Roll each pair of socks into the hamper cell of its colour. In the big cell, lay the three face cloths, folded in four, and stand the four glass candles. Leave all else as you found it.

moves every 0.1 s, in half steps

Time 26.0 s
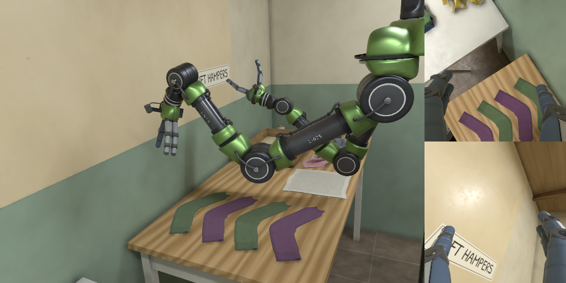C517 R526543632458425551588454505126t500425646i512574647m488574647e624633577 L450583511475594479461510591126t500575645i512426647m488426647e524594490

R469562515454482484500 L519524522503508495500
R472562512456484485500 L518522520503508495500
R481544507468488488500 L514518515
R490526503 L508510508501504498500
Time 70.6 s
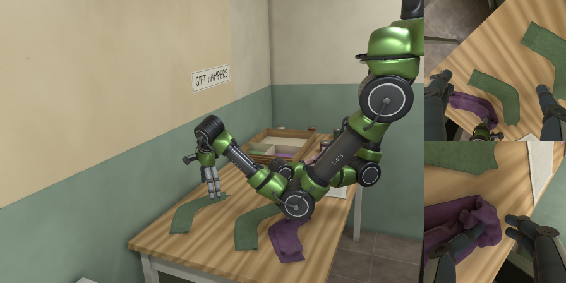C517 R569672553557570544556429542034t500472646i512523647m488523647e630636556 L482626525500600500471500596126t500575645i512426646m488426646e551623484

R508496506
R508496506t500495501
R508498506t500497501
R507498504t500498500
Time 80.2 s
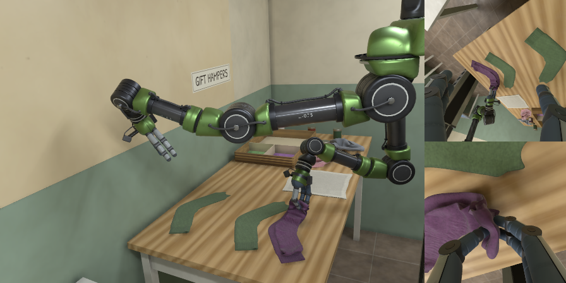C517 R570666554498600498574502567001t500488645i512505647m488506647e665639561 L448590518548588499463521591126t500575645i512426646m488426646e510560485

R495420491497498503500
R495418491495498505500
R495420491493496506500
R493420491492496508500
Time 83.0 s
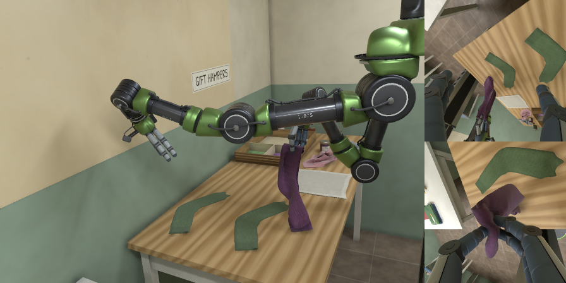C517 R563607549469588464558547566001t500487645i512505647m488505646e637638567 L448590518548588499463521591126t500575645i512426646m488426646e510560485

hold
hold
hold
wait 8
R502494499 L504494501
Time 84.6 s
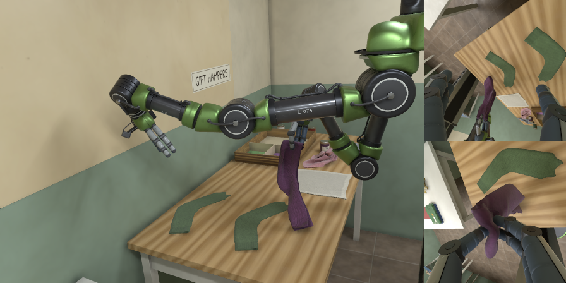C517 R563602549469588464558547566001t500487645i512505647m488505646e636633567 L448585518548588499463521591126t500575645i512426646m488426646e510556485

R504432501e488440503 L506430498e499430502
R502436499e492442502 L506436498e499432502
R502446499e502444499 L504446501e501438502
R502460499e513452496 L504460501e501450502
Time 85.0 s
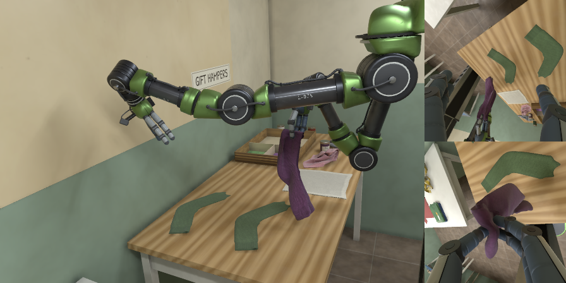C517 R563592549469588464558547566001t500487645i512505647m488505646e635624567 L448575518548588499463521591126t500575645i512426646m488426646e510546485

hold
hold
hold
R502498501
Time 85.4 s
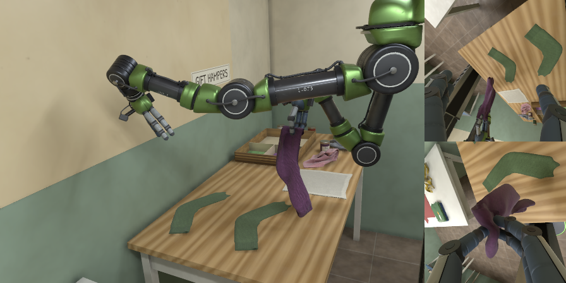C517 R563590549469588464558547566001t500487645i512505647m488505646e637620567 L449573518548588499463521591126t500575645i512426646m488426646e510543485

hold
hold
hold
hold
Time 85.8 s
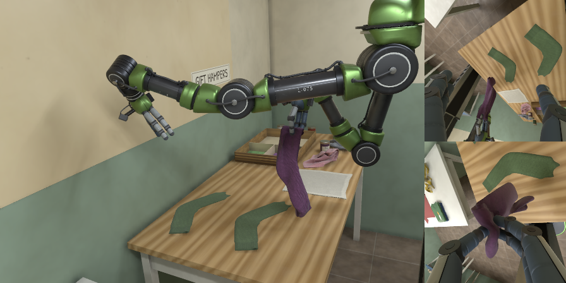C517 R563590549469588464558547566001t500487645i512505647m488505646e637620567 L448572518548588499463521591126t500575645i512426646m488426646e510543485

hold
hold
hold
hold
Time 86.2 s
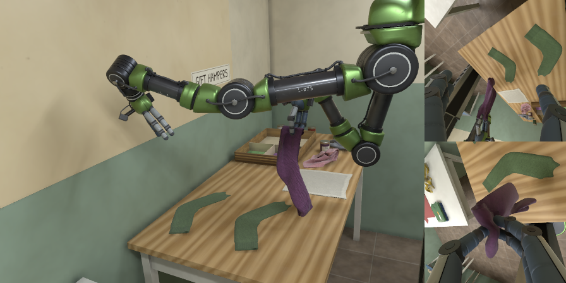C517 R563589549469588464558547566001t500487645i512505647m488505646e637620567 L448572518548588499463521591126t500575645i512426646m488426646e510543485

hold
hold
hold
hold
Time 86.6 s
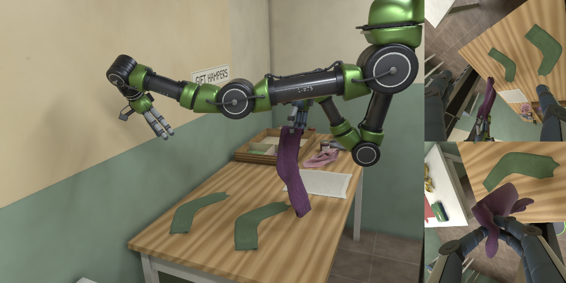C517 R563589549469588464558547566001t500487645i512505647m488505646e637620567 L448572518548588499463521591126t500575645i512426646m488426646e510543485

hold
hold
hold
hold
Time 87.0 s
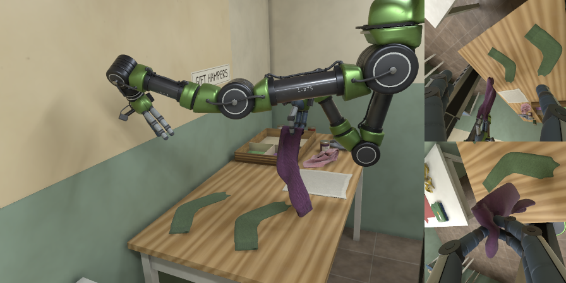C517 R563589549469588464558547566001t500487645i512505647m488505646e637620567 L448572518548588499463521591126t500575645i512426646m488426646e510543485

hold
hold
hold
hold
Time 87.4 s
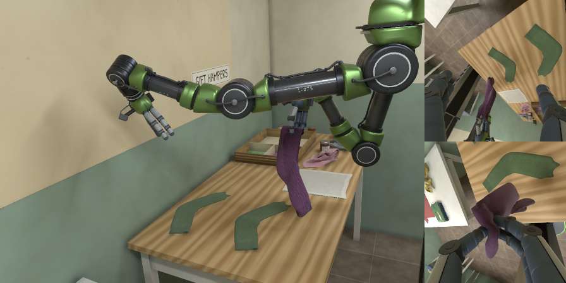C517 R563589549469588464558547566001t500487645i512505647m488505646e637620567 L448572518548588499463521591126t500575645i512426646m488426646e510543485

hold
hold
hold
hold
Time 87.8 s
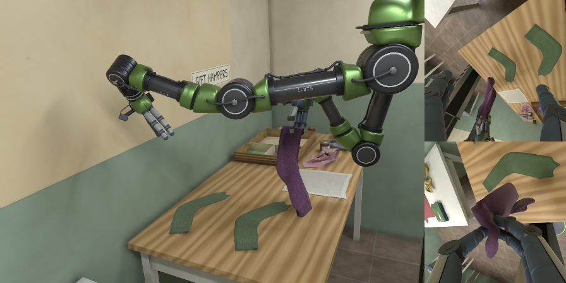C517 R563589549469588464558547566001t500487645i512505647m488505646e637620567 L448572518548588499463521591126t500575645i512426646m488426646e510543485

hold
hold
R502500499
R500506494
R496514485500498500500
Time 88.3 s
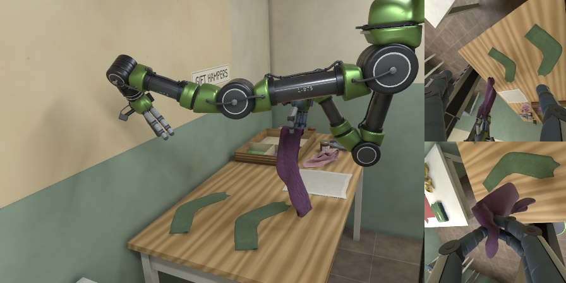C517 R563590548469588464558547566001t500487645i512505647m488505646e637620567 L448572518548588499463521591126t500575645i512426646m488426646e510543485

R491524474500496500500
R486532464
R484536457500494500500
R481540455501494502500
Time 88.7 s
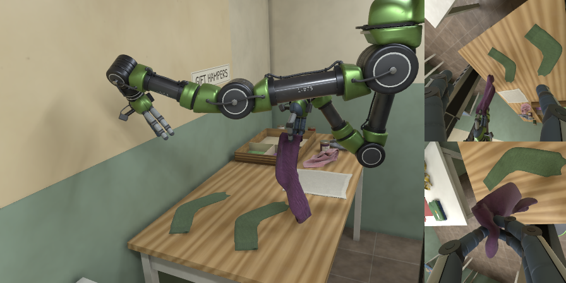C517 R560595543470588464556547568000t500487645i512505647m488505646e640621565 L448572518548588499463521591126t500575645i512426646m488426646e510543485

R481542455501494502500
R482544457501494502500
R482544457502494499500
R482544457502494499500
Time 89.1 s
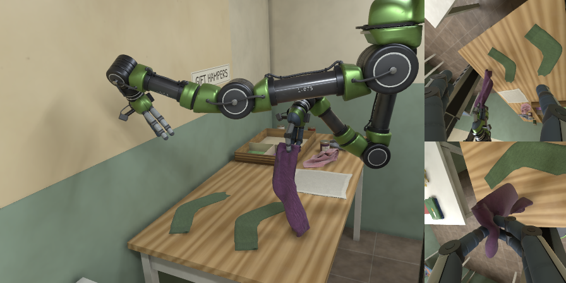C517 R556602536472589463554546570000t500487645i512505647m488505646e643621563 L448572518548588499463521591126t500575645i512426646m488426646e510543485

R482544457504492499500
R482544457504492499500
R482544457503492497500
R482544457501494498500
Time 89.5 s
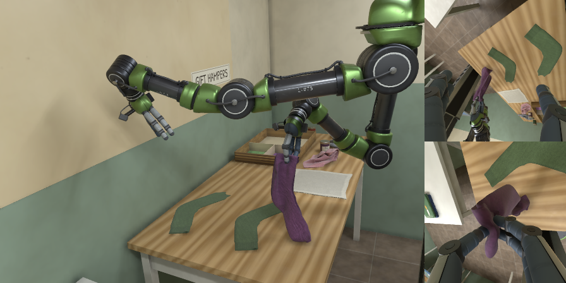C517 R553610529475590464552544573000t500488645i512505647m488505646e644621562 L448572518548588499463521591126t500575645i512426646m488426646e510543485

R482546457501494498500
R482546459502494499500
R482546459504492499500
R482544459504492499500
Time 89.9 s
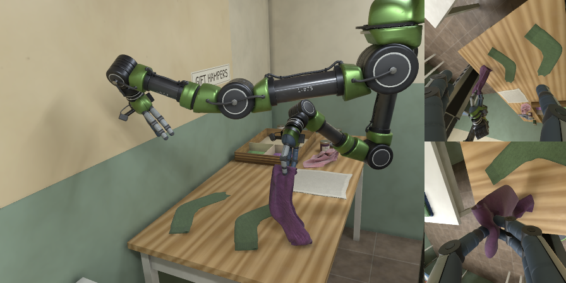C517 R550617522477591465549542576000t500488645i512505647m488505646e644621561 L448572518548588499463521591126t500575645i512426646m488426646e510543485

R480544460504492499500
R482546459502492499500
R482548459502492499500
R482548459504490499500
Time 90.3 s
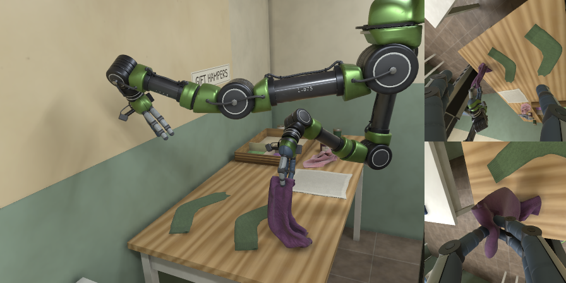C517 R546625515480591465546540579000t500488645i512505647m488505646e642621560 L448572518548588499463521591126t500575645i512426646m488426646e510543485

R482546459504490499500
R482546459504490499500
R483548461504490499500
R485548461504490499500
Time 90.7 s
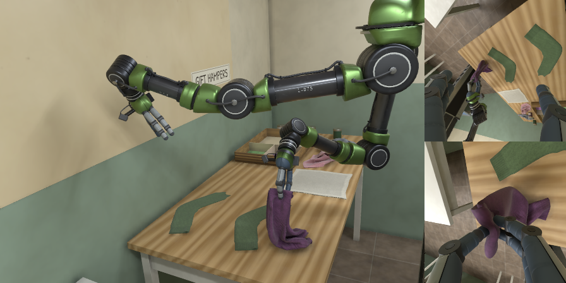C517 R543633509483593466542538582000t500488645i512505647m488505646e639621558 L448572518548588499463521591126t500575645i512426646m488426646e510543485

R485548461504488499500
R485546461504488499500
R483548461504488499500
R483548461504488499500
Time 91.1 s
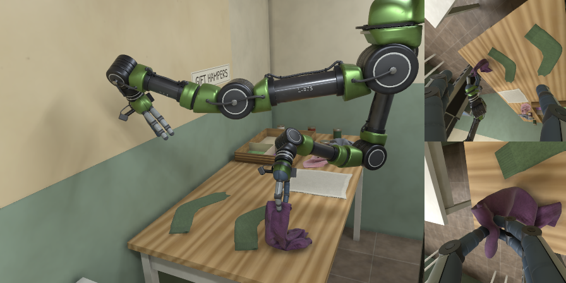C517 R540641502486593468537535586000t500488645i512505647m488505646e635620557 L448572518548588499463521591126t500575645i512426646m488426646e510543485

R485550463504488499500
R486550464504490499500
R488552466502490499500
R490554465502490499500
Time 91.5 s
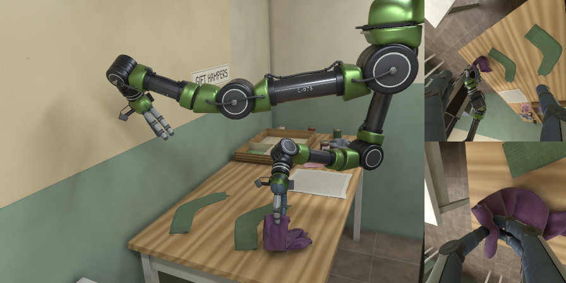C517 R537649497489594469532533589000t500488645i512505647m488505646e631619555 L448572518548588499463521591126t500575645i512426646m488426646e510543485

R491554467504490499500
R491552469504490499500
R493546475504492499500
R495538481502492499500
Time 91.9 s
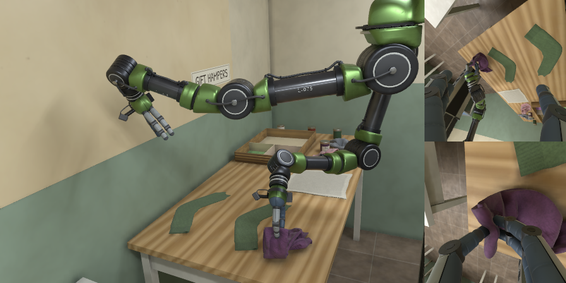C517 R535657492491595470528531591000t500488645i512505647m488505646e628618552 L448572518548588499463521591126t500575645i512426646m488426646e510543485

hold
hold
hold
R502500499
hold
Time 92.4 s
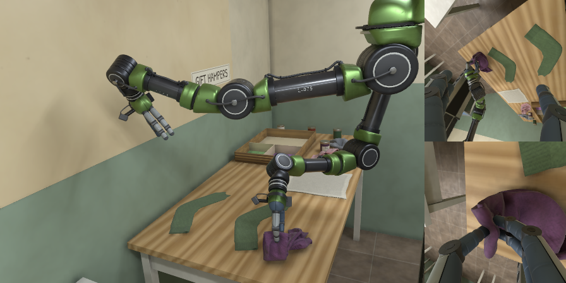C517 R535660491492595470526531591000t500488645i512505647m488505646e626617552 L448572518548588499463521591126t500575645i512426646m488426646e510543485

hold
hold
hold
hold
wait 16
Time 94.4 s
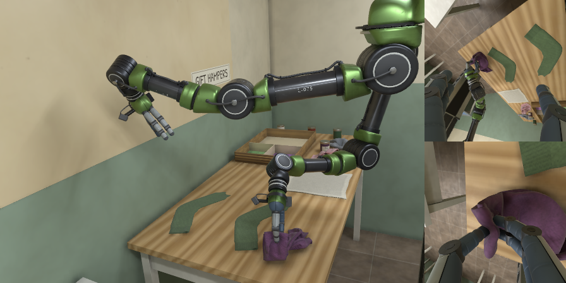C517 R535660491492595470526531591000t500488645i512505647m488505646e626617552 L448572518548588499463521591126t500575645i512426646m488426646e510543485

R508486506
R511472511
R518450520501498502500
R524434526500496500500
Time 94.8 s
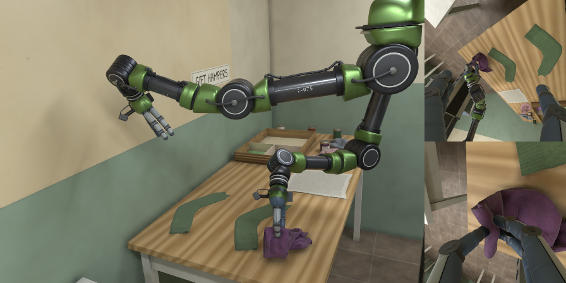C517 R536655493491595470526531591000t500488645i512505647m488505646e627618552 L448572518548588499463521591126t500575645i512426646m488426646e510543485

R528424532500494500500
R531420535500494500500
R531420535500494500500
R533420536500494500500
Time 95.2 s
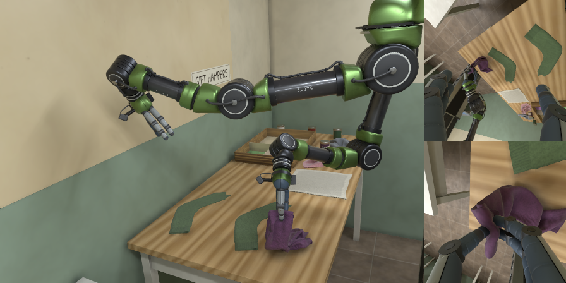C517 R541643498492595470523531592000t500488645i512505647m488505646e629618554 L448572518548588499463521591126t500575645i512426646m488426646e510543485

R534420538500494500500
R536422540498494501500
R539424541496494501500
R539426543496494499500
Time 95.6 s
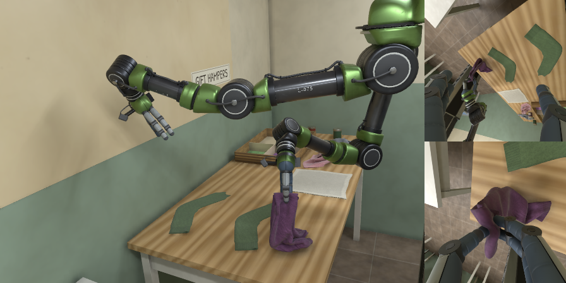C517 R546630504492595468520533592000t500488645i512505647m488505646e631619556 L448572518548588499463521591126t500575645i512426646m488426646e510543485

R539426543494494500500
R540428545494494500500
R542428544494494502500
R542428544496494501500
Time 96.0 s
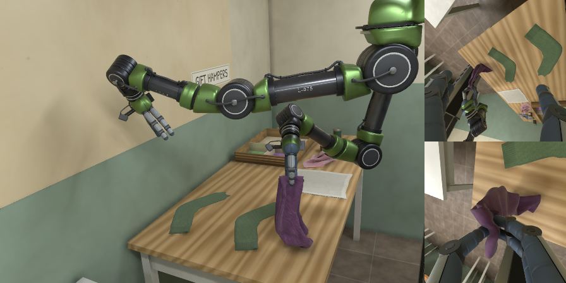C517 R552619511493593465517536592000t500488645i512505647m488505646e632619558 L448572518548588499463521591126t500575645i512426646m488426646e510543485

R541426543496492501500
R539426541494492500500
R539424541494492500500
R536424540494492500500
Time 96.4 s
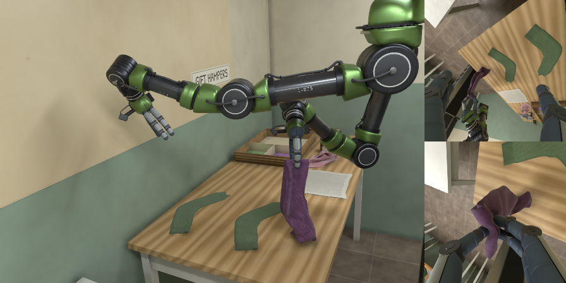C517 R558607517494592461513539591000t500488645i512505647m488505646e630619559 L448572518548588499463521591126t500575645i512426646m488426646e510543485

R536422538494492500500
R535424536494492500500
R531434531496492501500
R526446526496494501500
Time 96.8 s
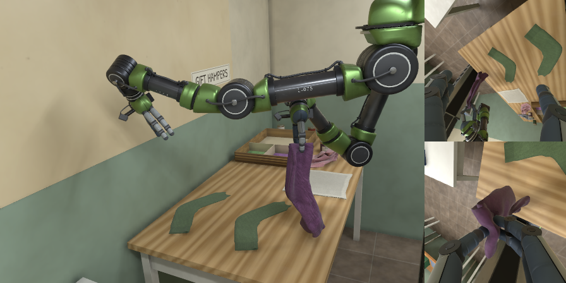C517 R563595522495591459509542590000t500488645i512505647m488505646e625617561 L448572518548588499463521591126t500575645i512426646m488426646e510543485

R517466516498496501500
hold
hold
hold
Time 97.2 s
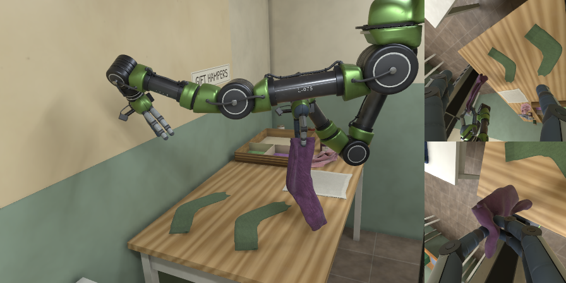C517 R564592524496591458508542590000t500488645i512505647m488505646e623616562 L448572518548588499463521591126t500575645i512426646m488426646e510543485

hold
hold
hold
R505498503
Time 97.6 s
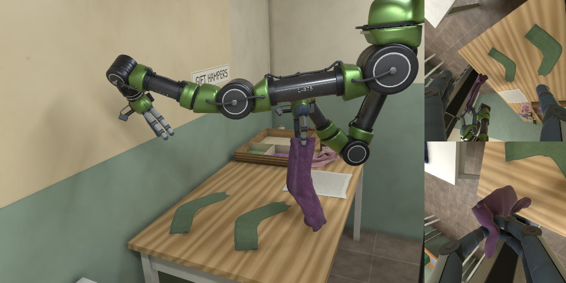C517 R564592524496591458508542590000t500488645i512505647m488505646e623616562 L448572518548588499463521591126t500575645i512426646m488426646e510543485

hold
hold
hold
hold
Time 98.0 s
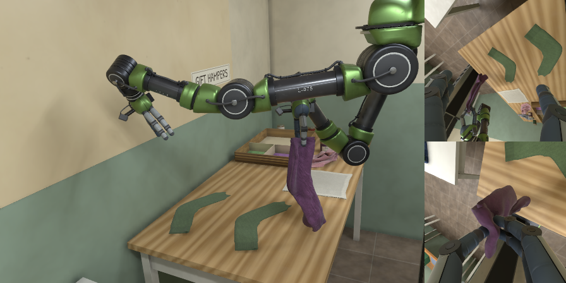C517 R564592524496591458508542590000t500488645i512505647m488505646e623616562 L448572518548588499463521591126t500575645i512426646m488426646e510543485

hold
hold
hold
hold
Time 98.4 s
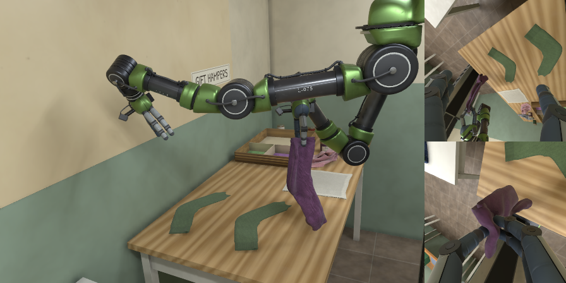C517 R564592524496591458508542590000t500488645i512505647m488505646e623616562 L448572518548588499463521591126t500575645i512426646m488426646e510543485

hold
hold
hold
hold
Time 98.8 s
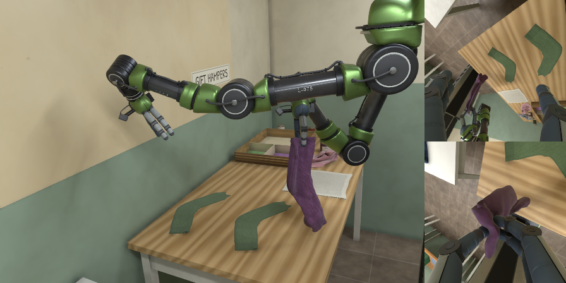C517 R564592524496591458508542590000t500488645i512505647m488505646e623616562 L448572518548588499463521591126t500575645i512426646m488426646e510543485

hold
hold
hold
hold
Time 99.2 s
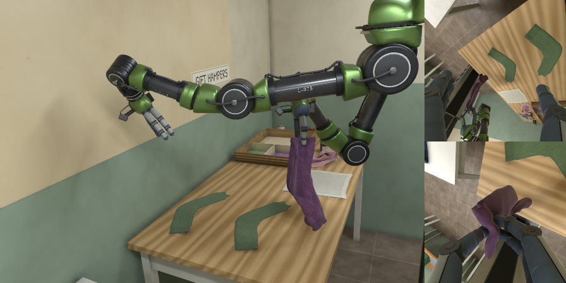C517 R564592524496591458508542590000t500488645i512505647m488505646e623616562 L448572518548588499463521591126t500575645i512426646m488426646e510543485

hold
hold
R502498508498504499500
R502498514496510499500
R499498525493520498500
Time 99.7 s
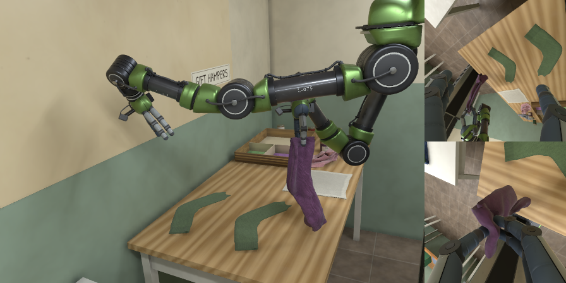C517 R564592525496590457510543590000t500488645i512505647m488505646e623617563 L448572518548588499463521591126t500575645i512426646m488426646e510543485

R498500532491526496500
R498500538491530496500
R497500540491532496500
R497498540491534496500
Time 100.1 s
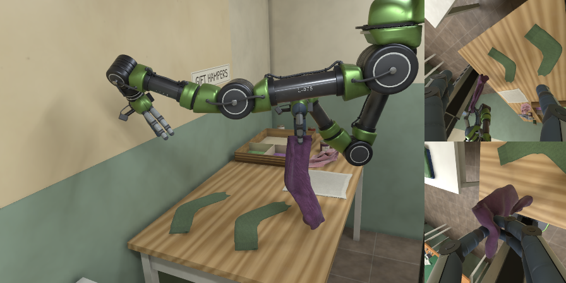C517 R563592530490588454525547585000t500488645i512505647m488505646e628618565 L448572518548588499463521591126t500575645i512426646m488426646e510543485

R497498540490534494500
R497500540488534495500
R497500540488534495500
R496500538489536497500
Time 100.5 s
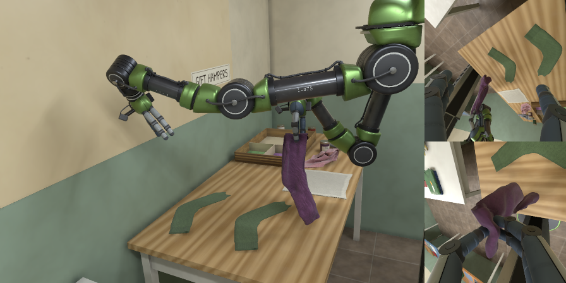C517 R562592536484586451541551576000t500488645i512504647m488505646e633619566 L448572518548588499463521591126t500575645i512426646m488426646e510543485

R496500538489536497500
R498502536489534499500
R498502536488534501500
R498504536488534503500
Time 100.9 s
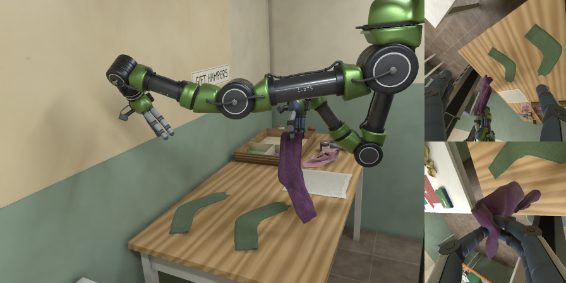C517 R561592542476583449555555563000t500488645i512504647m488505646e640621566 L448572518548588499463521591126t500575645i512426646m488426646e510543485

R498504536488534503500
R497504534488534503500
R499504534487534506500
R498504532487534506500
